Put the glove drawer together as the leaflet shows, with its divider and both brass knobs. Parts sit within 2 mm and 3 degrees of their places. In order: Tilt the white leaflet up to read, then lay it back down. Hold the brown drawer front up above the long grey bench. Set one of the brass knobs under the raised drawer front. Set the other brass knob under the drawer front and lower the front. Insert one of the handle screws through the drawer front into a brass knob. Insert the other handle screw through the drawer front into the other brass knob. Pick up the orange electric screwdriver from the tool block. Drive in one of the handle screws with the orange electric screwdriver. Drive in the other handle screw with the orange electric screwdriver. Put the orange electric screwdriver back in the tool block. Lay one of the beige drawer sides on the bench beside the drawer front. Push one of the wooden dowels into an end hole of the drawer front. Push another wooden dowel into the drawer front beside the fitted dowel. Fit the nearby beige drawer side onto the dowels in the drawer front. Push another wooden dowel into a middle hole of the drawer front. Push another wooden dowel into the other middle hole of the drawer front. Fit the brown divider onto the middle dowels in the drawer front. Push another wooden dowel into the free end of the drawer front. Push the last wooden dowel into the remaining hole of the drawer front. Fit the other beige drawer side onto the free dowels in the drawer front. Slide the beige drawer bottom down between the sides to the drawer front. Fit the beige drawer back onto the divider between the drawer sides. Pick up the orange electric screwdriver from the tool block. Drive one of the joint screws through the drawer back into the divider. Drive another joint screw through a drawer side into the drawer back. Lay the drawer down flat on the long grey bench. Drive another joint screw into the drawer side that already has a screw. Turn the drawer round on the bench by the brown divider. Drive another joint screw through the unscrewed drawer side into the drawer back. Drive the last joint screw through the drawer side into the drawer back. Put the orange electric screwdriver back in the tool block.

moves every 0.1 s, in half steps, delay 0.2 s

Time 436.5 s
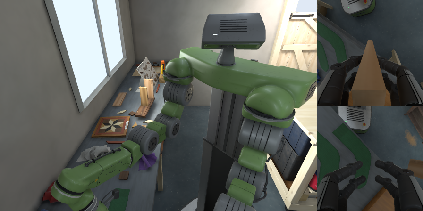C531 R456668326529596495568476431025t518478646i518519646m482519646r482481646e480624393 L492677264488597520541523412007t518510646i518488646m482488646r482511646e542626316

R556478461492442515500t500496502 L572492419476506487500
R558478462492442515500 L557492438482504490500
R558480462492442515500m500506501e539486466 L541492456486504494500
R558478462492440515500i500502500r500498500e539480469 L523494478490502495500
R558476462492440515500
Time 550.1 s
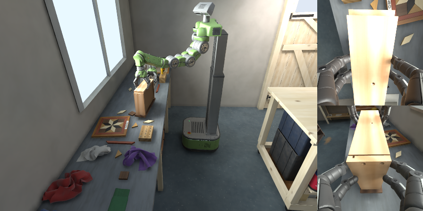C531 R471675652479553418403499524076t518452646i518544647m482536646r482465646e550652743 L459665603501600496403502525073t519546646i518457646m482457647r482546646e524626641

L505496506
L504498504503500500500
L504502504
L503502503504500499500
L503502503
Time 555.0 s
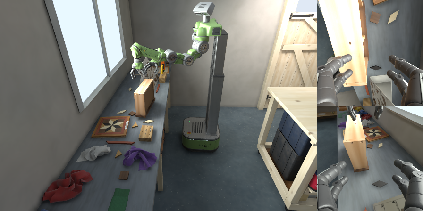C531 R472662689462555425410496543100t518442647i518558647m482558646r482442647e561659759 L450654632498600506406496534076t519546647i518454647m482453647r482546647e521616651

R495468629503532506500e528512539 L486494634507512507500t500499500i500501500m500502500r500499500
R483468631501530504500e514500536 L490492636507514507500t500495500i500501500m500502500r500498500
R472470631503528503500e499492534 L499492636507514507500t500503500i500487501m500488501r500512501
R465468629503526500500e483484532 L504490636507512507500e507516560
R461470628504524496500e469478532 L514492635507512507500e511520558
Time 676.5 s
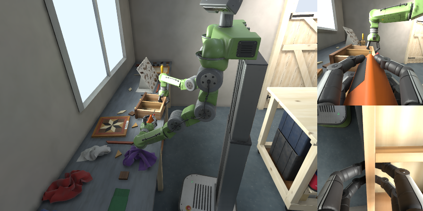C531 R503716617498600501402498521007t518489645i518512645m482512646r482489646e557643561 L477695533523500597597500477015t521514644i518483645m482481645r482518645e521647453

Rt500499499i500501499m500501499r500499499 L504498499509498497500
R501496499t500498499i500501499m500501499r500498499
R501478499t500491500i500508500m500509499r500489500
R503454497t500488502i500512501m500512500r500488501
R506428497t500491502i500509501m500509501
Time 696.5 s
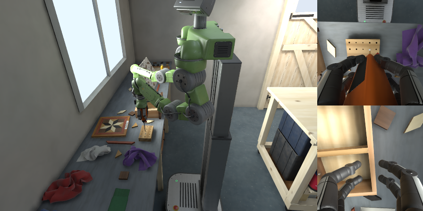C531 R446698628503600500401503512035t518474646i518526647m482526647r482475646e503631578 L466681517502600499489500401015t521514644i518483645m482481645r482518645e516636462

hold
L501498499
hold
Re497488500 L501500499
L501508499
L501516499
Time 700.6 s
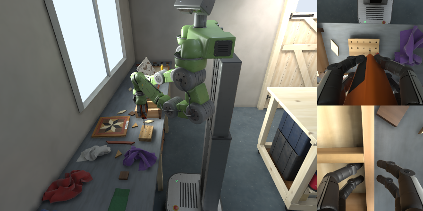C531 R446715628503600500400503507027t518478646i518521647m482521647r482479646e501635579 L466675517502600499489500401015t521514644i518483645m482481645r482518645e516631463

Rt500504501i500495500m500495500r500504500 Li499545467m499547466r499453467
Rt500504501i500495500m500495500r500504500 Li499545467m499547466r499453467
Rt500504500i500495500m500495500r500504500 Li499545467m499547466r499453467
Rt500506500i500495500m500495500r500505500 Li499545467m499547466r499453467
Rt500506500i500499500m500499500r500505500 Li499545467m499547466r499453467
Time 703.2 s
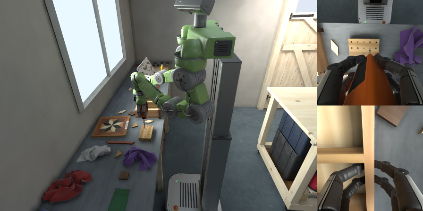C531 R446715629503600500400503507007t518489646i518511646m482511646r482488645e501635579 L466675517502600499489500401015t521514644i518483645m482481645r482518645e516631463

R509472497502500511500 Li499545467m499547466r499453467
R513468496502500514500 Li499545467m499547466r499453467
R516464496502500517500 Li499545467m499547466r499453467
R516462496501500518500 Li499545467m499547466r499453467
R519462496501500518500 Li499545467m499547466r499453467
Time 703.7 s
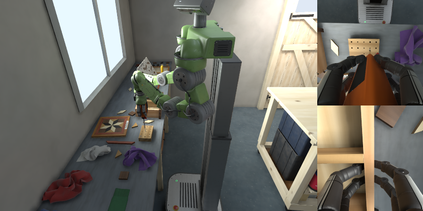C531 R447711629494600501400494508007t518489646i518511646m482511646r482488645e507637576 L466675517502600499489500401015t521514644i518483645m482481645r482518645e516631463

R521460496502500520500 Li499545467m499547466r499453467
R523460495501500521500 Li499545467m499547466r499453467
R523460495501500521500 Li499545467m499547466r499453467
R524464497501500518500 Li499545467m499547466r499453467
R521468496502500517500 Li499545467m499547466r499453467
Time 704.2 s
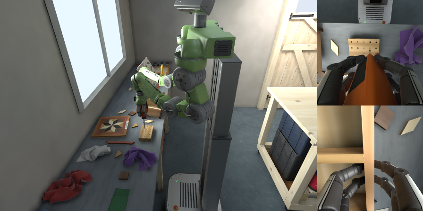C531 R451702628476597502403476507007t518489646i518511646m482511646r482488645e518640570 L466675517502600499489500401015t521514644i518483645m482481645r482518645e516631463

R520472498502500514500 Li499545467m499547466r499453467
R517476498501500513500 Li499545467m499547466r499453467
R514480498500500508500 Li499545467m499547466r499453467
R510486496500500506500 Li499545467m499547466r499453467
R506490497500500503500 Li499545467m499547466r499453467
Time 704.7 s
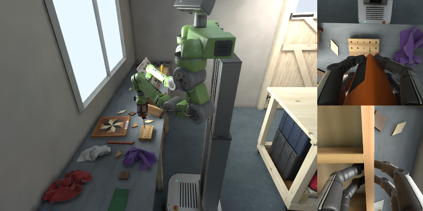C531 R455695628462592503408462507007t518489646i518511646m482511646r482488645e526642565 L466675517502600499489500401015t521514644i518483645m482481645r482518645e516631463

R504490499 Li499545467m499547466r499453467
Li499545467m499547466r499453467
R503492497t501535475i500452460m500452460 Li499545467m499547466r499453467
Li499545467m499547466r499453467
Li499545467m499547466r499453467
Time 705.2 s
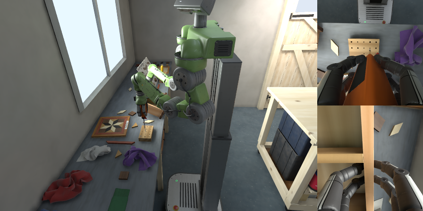C531 R457693628460591503409459507007t518488646i518511646m482511646r482488645e528642564 L466675517502600499489500401015t521514644i518483645m482481645r482518645e516631463

L500496497501498499500i499545467m499547466r499453467
L496492498510492490500i499545467m499547466r499453467
L490486501518484481500i499545467m499547466r499453467
L486482502525476474500i499545467m499547466r499453467
L483484505526472470500i499545467m499547466r499453467
L483488505528472468500i499545467m499547466r499453467
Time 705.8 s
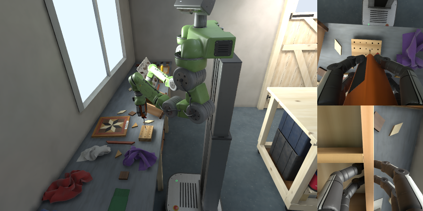C531 R457693628459591503409459507007t519488646i518511646m482511646r482488645e528642564 L465674518509599506495506400015t521514644i518483645m482481645r482518645e514630462

L483494505528472468500i499545467m499547466r499453467
L484500504529472467500i499545467m499547466r499453467
L484508504529472467500i499545467m499547466r498453467
L484514504529472467500i499545467m499547466r498453467
L487518504528472468500i498545467m499547466r498453467
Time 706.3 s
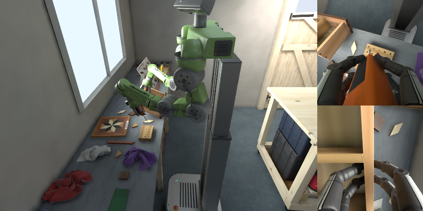C531 R456693628460591503409459507007t519488646i518511646m482511646r482488645e528642564 L461672521532588534525527407015t521514644i518483645m482481645r482519645e507627460

L487524504527472467500i498545467m499547466r498453467
L487528504527472467500i498545467m498547466r498453467
L486530502525470468500i498545467m498547466r498453467
L486532502526470470500i498545467m498547466r498453467
L487536504525470468500i498545467m498547466r498453467
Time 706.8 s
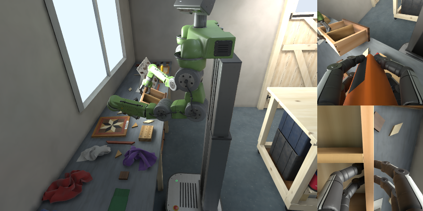C531 R457693628459591503409459507007t519488646i518511646m482511646r482488645e528642564 L457677524543564563556536426015t521514644i518483645m482481645r482519645e502632457

L487536507525468468500i498545467m498547466r498453467
L487538507525468468500i498545467m498547466r498453467
L489540505525468468500i498545467m498547466r498453467
L489540505525468468500i498545467m498547466r498453467
L490540507522468468500i498545467m498547466r498453467
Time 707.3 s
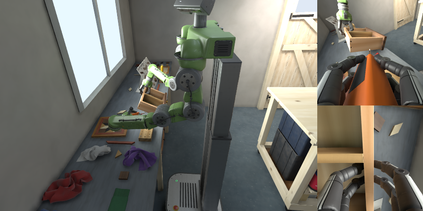C531 R457693628459591503409459507007t519488646i518511646m482511646r482488645e528642564 L452686526537535586583529453015t521514644i518483645m482481645r482519645e500639454

L490538507522470468500i498545467m498547466r498453467
L490536507522472471500i498545467m498547466r498453467
L493530507518478475500i498545467m498547466r498453467
L497524508513484482500i498545467m498547466r498453467
L500514511507488490500i498545467m498547466r498453467
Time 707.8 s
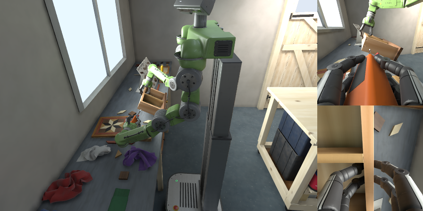C531 R457693628459591503409459507007t519488646i518511646m482511646r482488645e528642564 L448695529517506598598509482015t521514644i518483645m482481645r482519645e498646453

L502506514503494494500i498545467m498547466r498453467
L504498516i498545467m498547466r498453467
L504498513i498545467m498547466r498453467
L504498507i498545467m498547466r498453467
Li498545467m498547466r498453467
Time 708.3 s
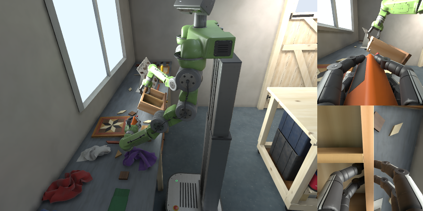C531 R457693628460591503409459507007t519488646i518511646m482511646r482488645e528642564 L447699533509498600600500491015t521514644i518483645m482481645r482519645e497648455

Rt499535475r500547461 Li498545467m498547466r498453467
Li498545467m498547466r498453467
L504496499i498545467m498547466r498453467
L505490506i498545467m498547466r498453467
L507486513i498545467m498547466r498453467
L505488517i498545467m498547466r498453467
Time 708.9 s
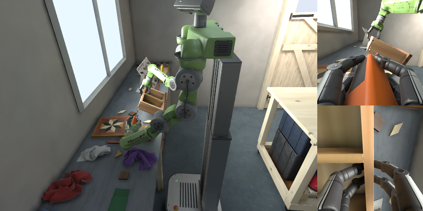C531 R456693628460591503409459507007t518488646i518511646m482511646r482488645e528642564 L447699534509498600600500491015t521514644i518483645m482481645r482519645e497648456

L504494516i498545467m498547466r498453467
L504498510i498545467m498547466r498453467
L501498504i498545467m498547466r498453467
Li498545467m498547466r498453467
Li498545467m498547466r498453467
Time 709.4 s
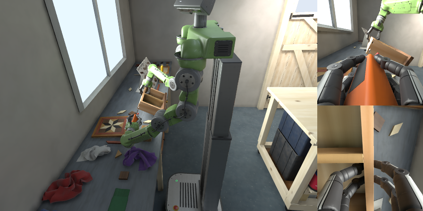C531 R457693628459591503409459507007t518488646i518511646m482511646r482488645e528642564 L448697538509498600600500491015t521514644i518483645m482481645r482519645e498648457

Li498545467m498547466r498453467
Li498545467m498547466r498453467
Li498545467m498547466r498453467
L503498497i498545467m498547466r498453467
L504498499i498545467m498547466r498453467
L504496502i498545467m498547466r498453467
L503496506i498545467m498547466r498453467
L503496506i498545467m498547466r498453467
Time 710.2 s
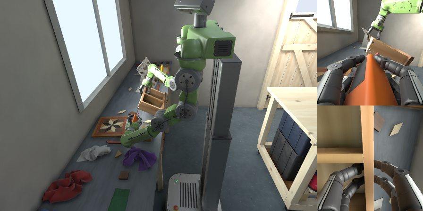C531 R456693628460591503409459507007t518488646i518511646m482511646r482488645e528642564 L448697539509498600600500491015t521514644i518483645m482481645r482519645e498648457

L503498506i498545467m498547466r498453467
L503498506i498545467m498547466r498453467
L503498506i498545467m498547466r498453467
L503498503i498545467m498547466r498453467
Li498545467m498547466r498453467
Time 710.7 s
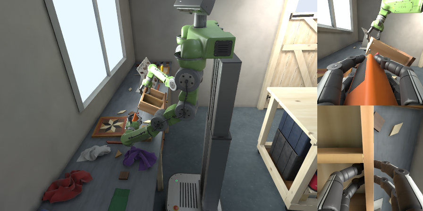C531 R456693628460591503409459507007t518488646i518511646m482511646r482488645e528642564 L448697541509498600600500491015t521514644i518483645m482481645r482519645e497648458

Li498545467m498547466r498453467
Li498545467m498547466r498453467
Lt498471482i498545467m498547466r498453467
Li498545467m498547466r498453467
L501498499i498545467m498547466r498453467
L503498503i498545467m498547466r498453467
L504496507i498545467m498547466r498453467
R503494494 L504496510i498545467m498547466r498453467
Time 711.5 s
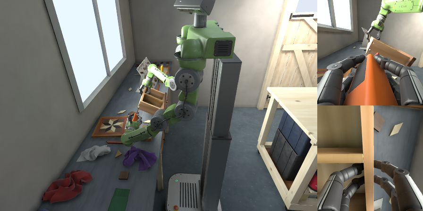C531 R457693628460591503409459507007t518488646i518511646m482511646r482488645e528642564 L448698542509498600600500491015t520515644i518483645m482481645r482518645e497648458

R502494490 L504496510i498545467m498547466r498453467
L503496509i498545467m498547466r498453467
R502496487 L503496509i498545467m498547466r498453467
R502496484 L502496514i498545467m498547466r498453467
R501498483 L505496517i498545467m498547466r498453467
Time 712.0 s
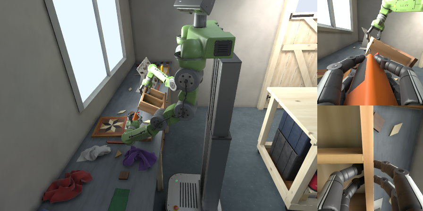C531 R456693628459591504409459507007t518488646i518511646m482511646r482488645e528642563 L448698544509498600600500491015t520515644i518483645m482481645r482519645e497648459

L505496517t498470481r500453466
L505496517
L505496517499500501500
hold
L504496516
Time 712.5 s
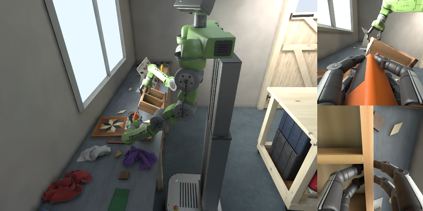C531 R457693628459591504409459507007t517488646i518511646m482511646r482488645e528642563 L448697544509498600600500491015t520515644i518483645m482481645r482519645e497648460

L504496516
hold
hold
hold
L505496514
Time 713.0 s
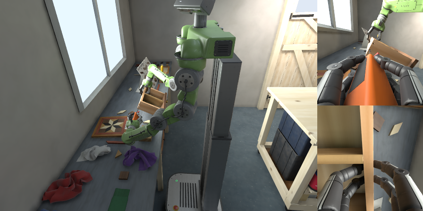C531 R457693628459591504409459507007t517488646i518511646m482511646r482488645e528642563 L448697545509497600600499491015t520515644i518483645m482481645r482519645e497648460

hold
hold
L504498516
hold
L504496516
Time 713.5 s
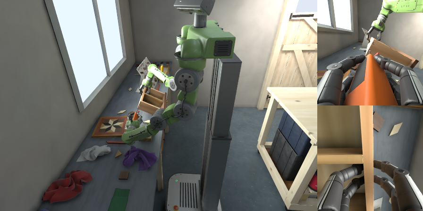C531 R456693627459591504409459507007t517488646i518511646m482511646r482488645e528642563 L448697545508497600600499492015t520515644i518483645m482481645r482519645e497648460

hold
hold
hold
hold
hold
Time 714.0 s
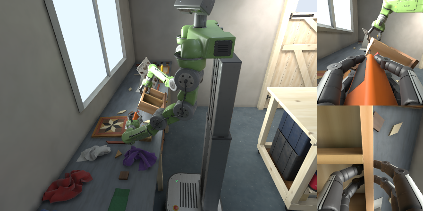C531 R456693628459591504409459507007t517488646i518511646m482511646r482488645e528642563 L448697546509497600600499491015t520515644i518483645m482481645r482519645e497648460

L504498513
hold
L504496513
L504496513
hold
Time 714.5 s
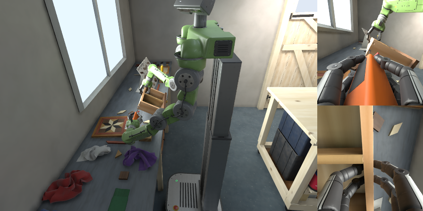C531 R456693627459591504409459507007t517488646i518511646m482511646r482488645e528642563 L448697546509497600600499491015t520515644i518483645m482481645r482519645e496648461

L504496513
hold
hold
hold
L504498513
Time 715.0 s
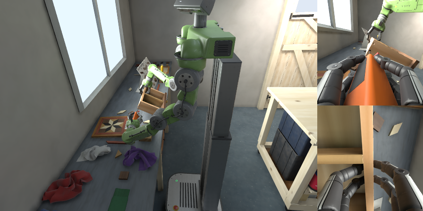C531 R456693627459591504409459507007t517488646i518511646m482511646r482488645e528642563 L448697546509497600600499491015t520515644i518483645m482481645r482519645e497648461

L505498514
L504496516
L504496516
hold
hold
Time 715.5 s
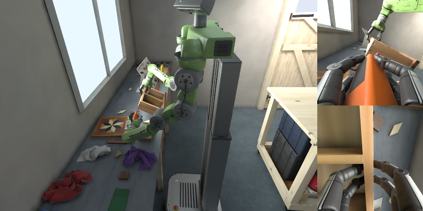C531 R456693628459591504409459507007t517488646i518511646m482511646r482488645e528642563 L448697547508497600600499491015t520515644i518483645m482481645r482519645e496648461

L505498514
L505498514
hold
L505496514
hold
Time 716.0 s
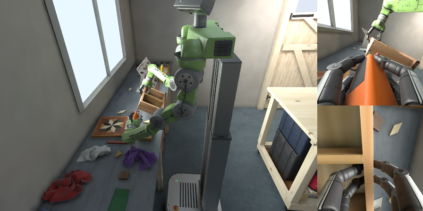C531 R456693628459591504409459507007t517488646i518511646m482511646r482488645e528642563 L448697547508497600600499492015t520515644i518483645m482481645r482519645e496648461

hold
L504498516
hold
hold
hold
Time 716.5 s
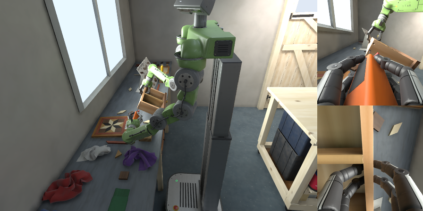C531 R456693628459591504409459507007t517488646i518511646m482511646r482488645e528642563 L448697547508497600600499492015t520515644i518483645m482481645r482519645e496648461

hold
hold
L505498514
hold
hold
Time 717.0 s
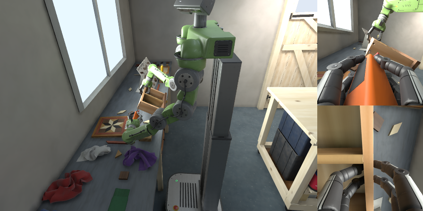C531 R456693628459591504409459507007t517488646i518511646m482511646r482488645e528642563 L448697548508497600600499492015t520515644i518483645m482481645r482519645e496648461

L507498516
hold
hold
hold
hold
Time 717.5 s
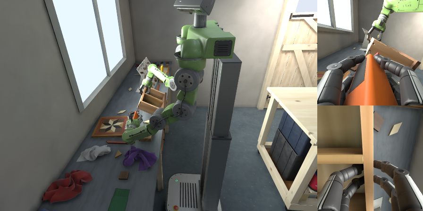C531 R456693628459591504409459507007t517488646i518511646m482511646r482488645e528642563 L448697548508497600600499492015t520515644i518483645m482481645r482518645e496648461

hold
hold
L507496516
hold
hold
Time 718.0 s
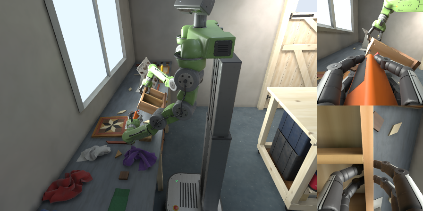C531 R456693628459591504409459507007t517488646i518511646m482511646r482488645e528642563 L448697548508497600600499492015t520515644i518483645m482481645r482518645e496648462

hold
hold
hold
L507498516
R502500482
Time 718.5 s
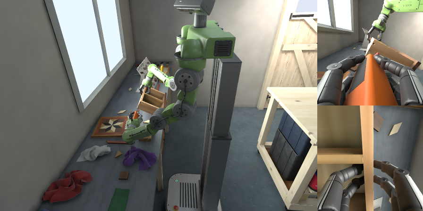C531 R456692628459591504409459507007t517488646i518511646m482511646r482488645e528642563 L448697548508497600600499492015t520515644i518483645m482481645r482518645e496648462

hold
hold
hold
L507498516
hold
